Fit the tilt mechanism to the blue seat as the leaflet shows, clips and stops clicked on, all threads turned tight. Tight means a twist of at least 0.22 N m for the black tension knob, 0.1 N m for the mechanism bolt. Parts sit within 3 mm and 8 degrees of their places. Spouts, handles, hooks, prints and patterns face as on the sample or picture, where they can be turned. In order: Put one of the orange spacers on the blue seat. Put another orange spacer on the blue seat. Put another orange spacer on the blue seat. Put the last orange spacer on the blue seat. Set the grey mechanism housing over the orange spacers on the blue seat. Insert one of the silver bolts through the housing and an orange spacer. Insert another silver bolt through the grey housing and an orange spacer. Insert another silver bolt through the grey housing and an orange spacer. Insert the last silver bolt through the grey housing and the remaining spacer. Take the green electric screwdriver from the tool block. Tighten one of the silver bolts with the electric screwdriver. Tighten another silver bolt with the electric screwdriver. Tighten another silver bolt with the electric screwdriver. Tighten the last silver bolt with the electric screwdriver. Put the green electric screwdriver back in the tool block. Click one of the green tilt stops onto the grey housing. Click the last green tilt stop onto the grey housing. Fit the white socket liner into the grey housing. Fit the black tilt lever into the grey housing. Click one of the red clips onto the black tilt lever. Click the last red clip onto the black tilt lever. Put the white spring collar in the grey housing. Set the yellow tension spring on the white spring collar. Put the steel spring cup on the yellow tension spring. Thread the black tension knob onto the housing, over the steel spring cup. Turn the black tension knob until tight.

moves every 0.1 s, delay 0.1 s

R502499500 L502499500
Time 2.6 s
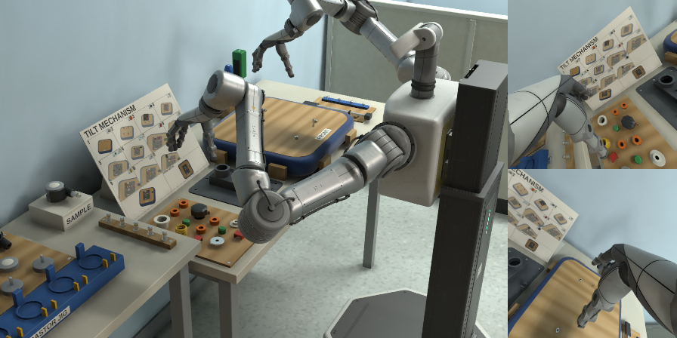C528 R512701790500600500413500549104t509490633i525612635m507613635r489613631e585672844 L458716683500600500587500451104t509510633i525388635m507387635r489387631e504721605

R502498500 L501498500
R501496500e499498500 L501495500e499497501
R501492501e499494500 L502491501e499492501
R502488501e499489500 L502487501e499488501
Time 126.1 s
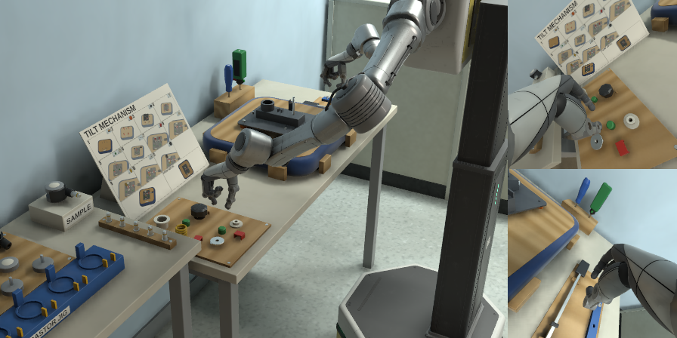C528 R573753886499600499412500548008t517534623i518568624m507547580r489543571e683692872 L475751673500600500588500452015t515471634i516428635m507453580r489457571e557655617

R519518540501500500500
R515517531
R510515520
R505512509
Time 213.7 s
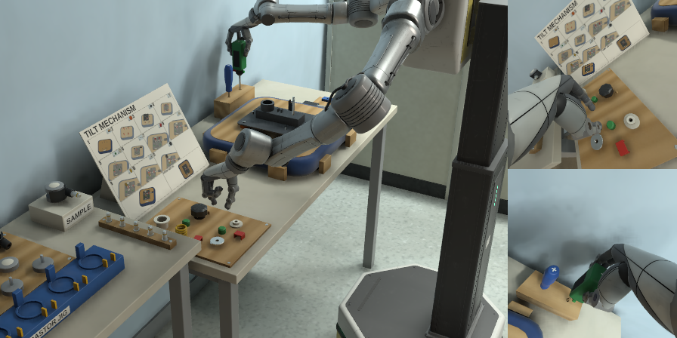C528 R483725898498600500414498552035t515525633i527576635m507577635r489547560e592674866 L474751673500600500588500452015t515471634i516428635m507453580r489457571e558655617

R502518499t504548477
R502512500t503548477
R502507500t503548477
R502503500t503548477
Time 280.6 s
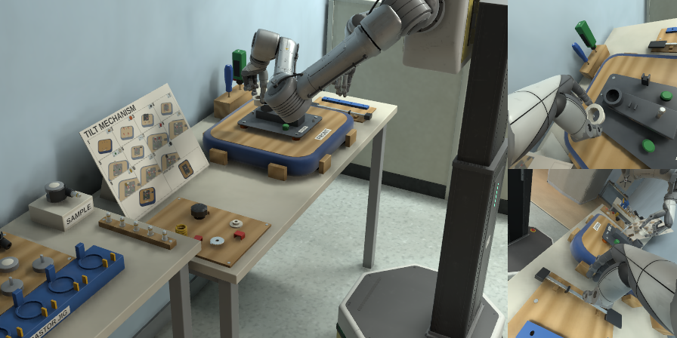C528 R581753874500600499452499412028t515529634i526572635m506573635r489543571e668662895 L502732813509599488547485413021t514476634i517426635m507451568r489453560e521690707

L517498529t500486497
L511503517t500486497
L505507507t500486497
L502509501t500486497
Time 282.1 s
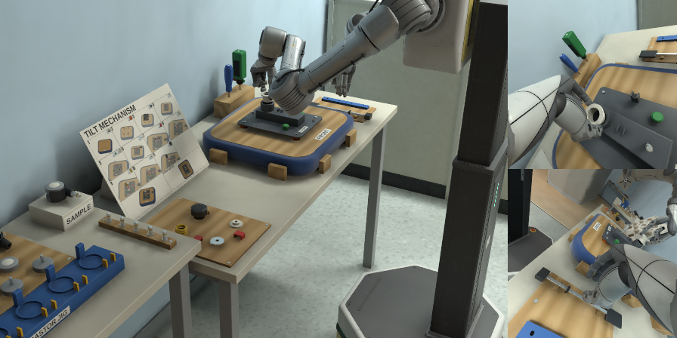C528 R581753874500600499452499412028t515529634i526572635m506573635r489543571e668662895 L508735824509599488544485412021t514476634i517426635m507451568r489453560e524691720

Lt499486497
Lt499486497
Lt499486497
Lt499486497
Lt499486497
Lt499486497
Lt499486497
L500500499t499486497
L500501499t499486497
L501501498t499486497
L501502498t499486497
L500502499t499486497
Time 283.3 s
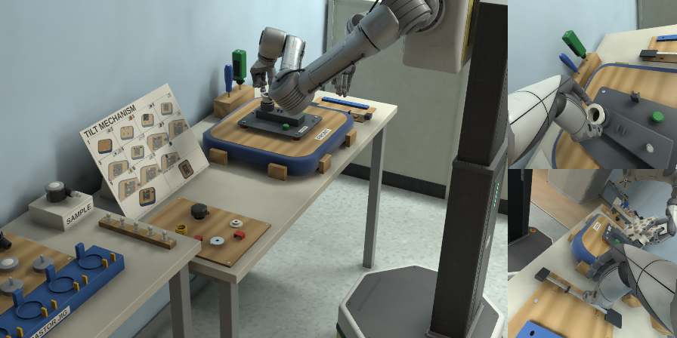C528 R581753874500600499452499412028t515529634i526572635m506573635r489543571e668662895 L508735824509599488544485412021t514476634i517426635m507451568r489453560e524691720

L500503499t499486497
L501503498t499486497
L501503498t499486497
Lt499486497
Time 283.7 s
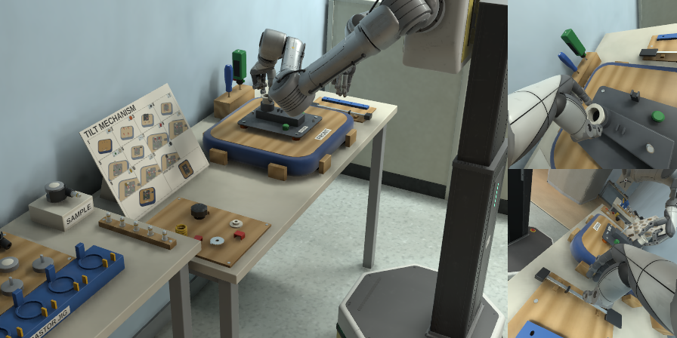C528 R581753874500600499452499412028t515529634i526572635m506573635r489543571e668662895 L508737824509599488544485412021t514476634i517426635m507451568r489453560e525691720

Lt499486497
Lt499486497
Lt499486497
Lt499489498i501511498
Lt500496499i501504499
Lt500501500i500499500
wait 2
L501500499t500501500i500499500
Lt500503500i500498500
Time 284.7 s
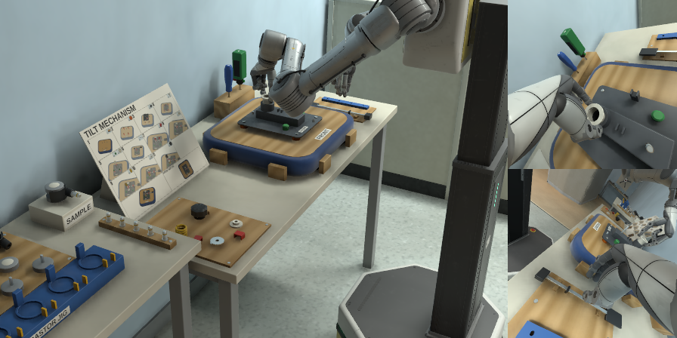C528 R581753874500600499452499412028t515529634i526572635m506573635r489543571e668662895 L508738824509599488544485412024t514477634i517424635m507451568r489453560e525692720

Lt499506500i500492500m500501503r500501503
Lt499505500i500491500m500502507r500502506
Lt500502500i500495500m500502508r500503507
Lm500500507r500502506
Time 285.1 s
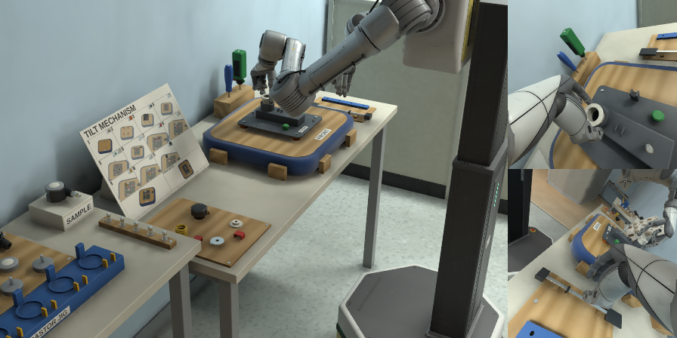C528 R581753874500600499452499412028t515529634i526572635m506573635r489543571e668662895 L508738824509599488544485412032t513483634i517416635m507453573r489455565e525692720

L500496498501500501500m500499505r500501504
L500493498503500502500m500499504r500500503
L501490497506500504500
L502488497508500506500
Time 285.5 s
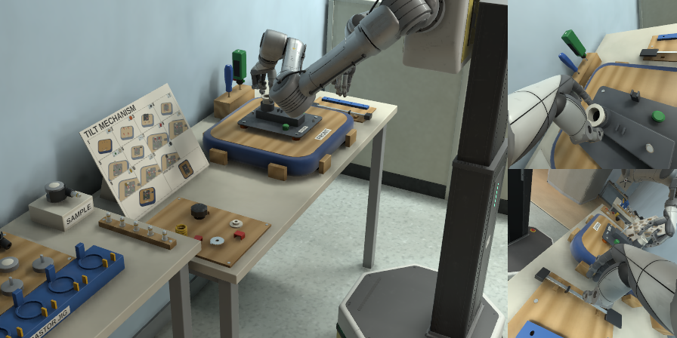C528 R581753874500600499452499412028t515529634i526572635m506573635r489543571e668662895 L508737824508599489544487411032t513483634i517416635m507453579r489457570e525692719

L502488497507500506500
L501491497505501504500
L500495498
L500499498501500500500
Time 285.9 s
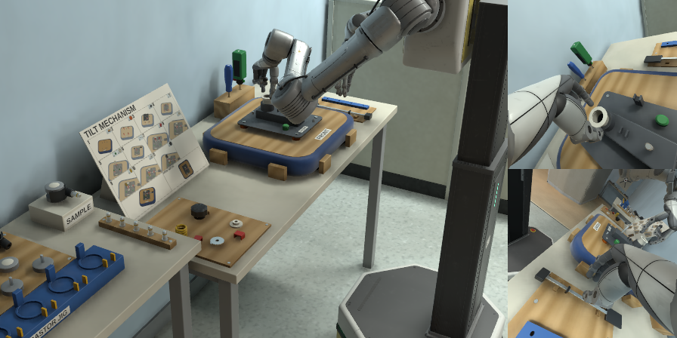C528 R581753874500600499452499412028t515529634i526572635m506573635r489543571e668662895 L508732824500600499544499410032t513482634i517416635m507453580r489456571e526694714

hold
hold
Li500501500
Lt501496500i500504500
Lt501493500i499508500
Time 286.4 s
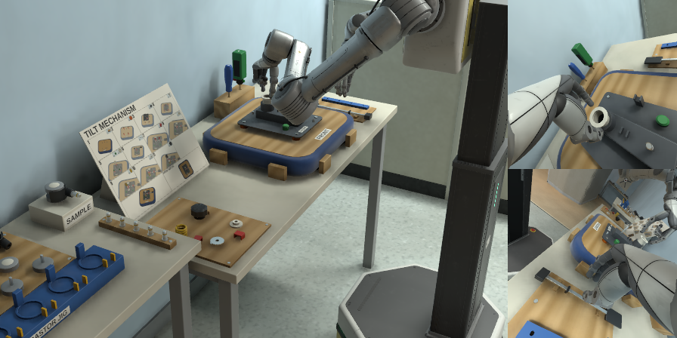C528 R581753874500600499452499412028t515529634i526572635m506573635r489543571e668662895 L508732824500600500544500410032t513482634i517416635m507453580r489456571e526695713

Lt502490500i500510500
Lt502490500i500510500
Lt501496500i500504500
Lt500498500i500503500
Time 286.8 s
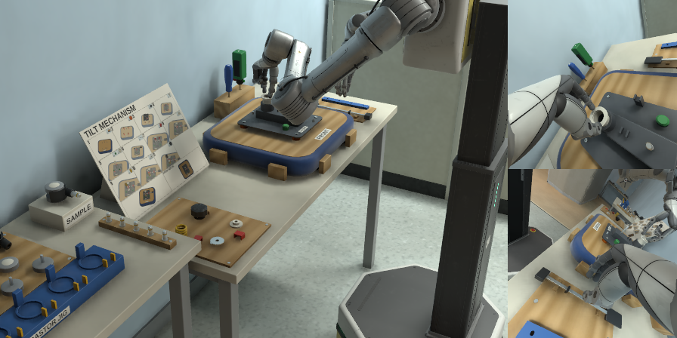C528 R581753874500600499452499412028t515529634i526572635m506573635r489543571e668662895 L508732824500600500544500410015t515471634i516428635m507453580r489456571e526695713

Lt500502500i500501500
Lt500492498i501510498m500500499r500500499
Lt500501500i500501500m499500500r500500501
Lt500501500i500499500r500500501
Lt500490498i501510497m500500499r500500499
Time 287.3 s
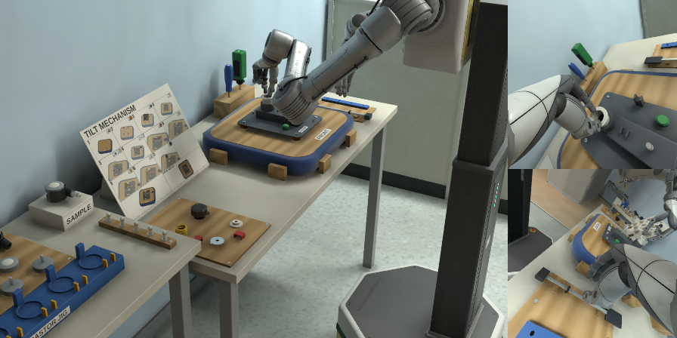C528 R581753874500600499452499412028t515529634i526572635m506573635r489543571e668662895 L508732824500600500544500410012t515470633i517432635m506453580r489456572e526695713

Lt500501501i500498501m500501500r500500499
L500501499t499501501i499498501r500501500
L500503499i499493502m500500501r500500501
L500505499
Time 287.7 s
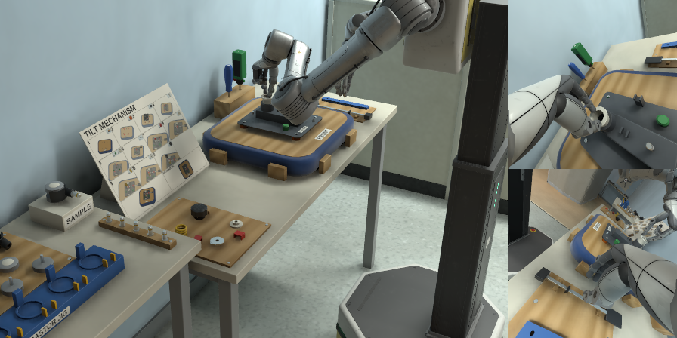C528 R581753874500600499452499412028t515529634i526572635m506573635r489543571e668662895 L508733824500600500544500410009t515468634i517433635m507453580r489457571e526695713

L500506498
L501508498i500498500
L501510498
L501512498i499498500
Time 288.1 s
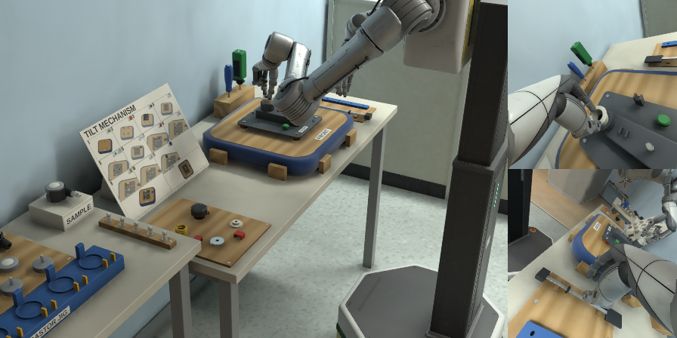C528 R581753874500600499452499412028t515529634i526572635m506573635r489543571e667662895 L508734824500600500544500410010t516468634i517431635m507453580r489457571e527695713

L500513498t500502500
L500513498t500502501
L501513498i499497501
L501513498
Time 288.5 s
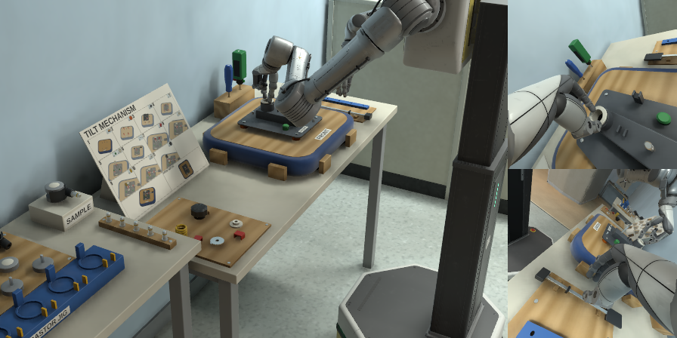C528 R581753874500600499452499412028t515529634i526572635m506573635r489543571e667662895 L508738824500600500544500410011t515469634i516432635m507453580r489457571e528696713

L501515498i499495501
hold
L501515497t500499500i499493502
hold
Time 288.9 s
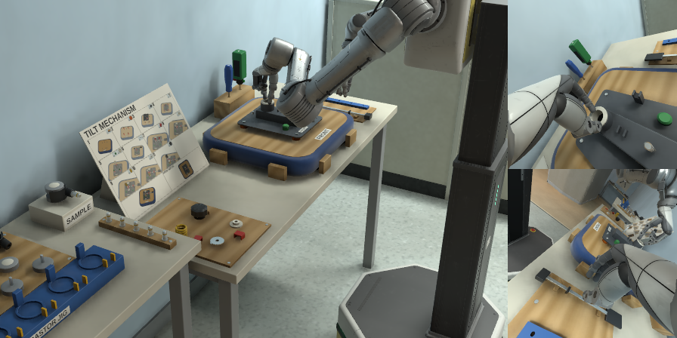C528 R581753874499600499452499412028t515529634i526572635m506573635r489543571e667663895 L508738824499600502544502410011t515470635i517433634m507453580r489456571e529697713

Li498492503
L501514497t500500499i498489503
R500504500 L501510497t500503499i499485503
R500509500 L501505497i498484502
R500517500 L501497498i498483502
R500522500 L500489498i498483502e493492502
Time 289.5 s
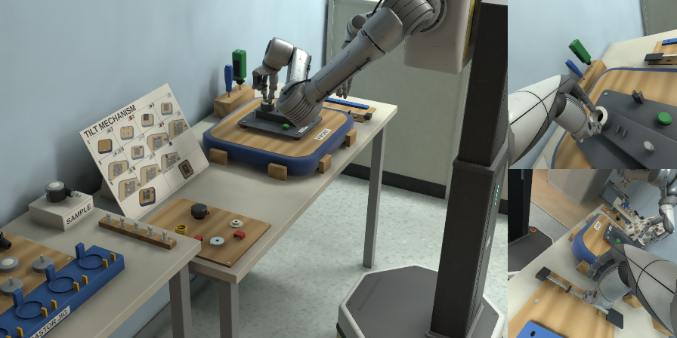C528 R581755874499600499452499412028t515529634i526572635m506573635r489543571e667664894 L508738824500600501544501410014t515472634i517432635m507453580r489456571e529697713

R500524499501500500500 L500485494i500495500
R501522498 L500487487i501507499
R501520498 L498493474500501500500i501509499
R501518499 L496498463500503500500
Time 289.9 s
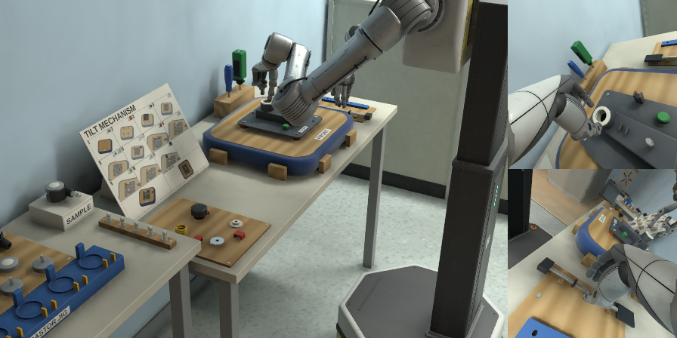C528 R581766874500600500452499412028t515529634i526572635m506573635r489543571e664671891 L507733820500600500544500410020t515473634i516421636m507453580r489456571e526695708

R500514498 L493503453500505500500i500503500
R500510499 L492506448500507500500i500502500
R501505499 L493508446500509500500
L493508445500511499500
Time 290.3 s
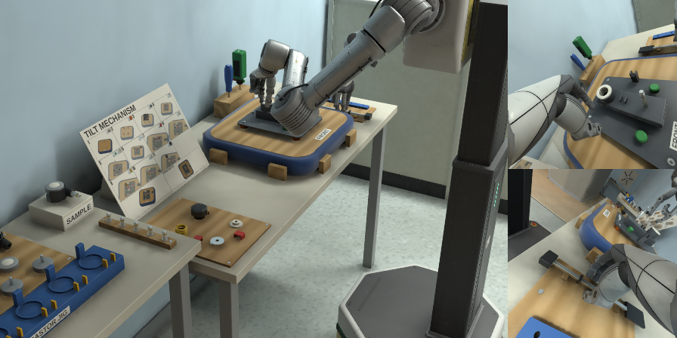C528 R581772874500600500452500412028t515529634i526572635m506573635r489543571e663674890 L505734803499600500538500408018t515473634i516425636m507453580r489456571e525694692

L493508445499511499500
L492508445499511500500
L492508446500511500500
L493507446500511499500
